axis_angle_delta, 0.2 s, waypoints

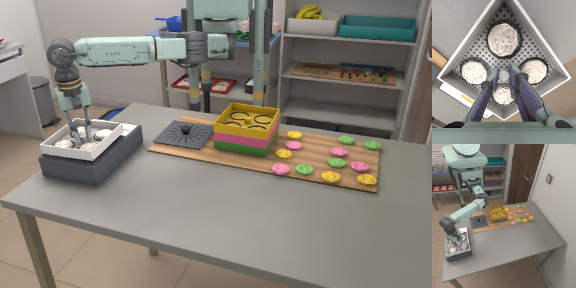R 756 -327 111, -2 4 -100, 59 -81 -5, 20. Base. Camera 1719 247 656, -86 -16 -49, -17 99 -2

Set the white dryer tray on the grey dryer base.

position: 0.1 -0.3 -0.1; rotation: -0.97 -0.23 0.00 0.7; gripper: 1.6
base: 0.0 0.0 0.0
